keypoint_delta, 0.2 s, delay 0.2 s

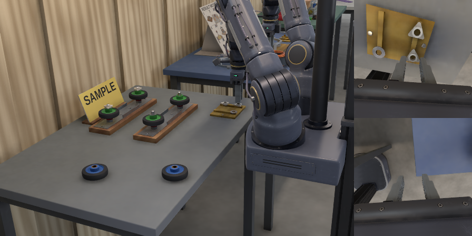R 395 512 2032, 0 100 0, 44 0 90, 36. L 214 610 1677, 0 100 0, 31 0 95, 26. Base. Camera 657, -2 38 93, 100 4 0

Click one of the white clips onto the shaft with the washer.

R500500500 L499514499501500502501500501
